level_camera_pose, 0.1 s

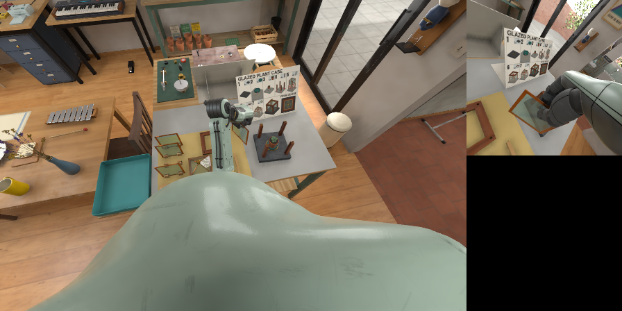R 35 670 523, 3 100 4, 75 -5 66, 0, tips 20 47 148, 30 64 150, 8 63 150, -13 51 67. Camera 934, 0 89 46, 100 0 0
R509668381503600504575495566000t500500500i500500500m500500500r500500500

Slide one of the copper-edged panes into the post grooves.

R520665382505600504584494554000t501518493i499492496m499491495r500499501
